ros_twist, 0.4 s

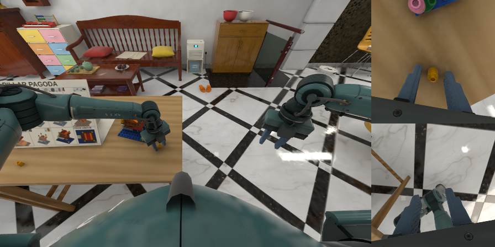R 358 -307 145, -1 0 -100, -45 -89 0, 39. L 440 111 19, 0 -1 -100, 65 -76 1, 36. Base. Head -1 46. Camera 110 -2 508, 69 -2 -72, -3 -100 0

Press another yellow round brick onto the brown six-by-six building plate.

right_twist: {linear: {x: 0.000, y: 0.000, z: 0.000}, angular: {x: 0.00, y: 0.00, z: 0.00}}
right_gripper: {position: 0.039}
left_twist: {linear: {x: 0.000, y: 0.000, z: 0.000}, angular: {x: 0.00, y: 0.00, z: 0.00}}
left_gripper: {position: 0.000}
cmd_vel: {linear: {x: 0.000, y: 0.000}, angular: {z: 0.000}}
head: {pan: 0.00, tilt: 0.00}
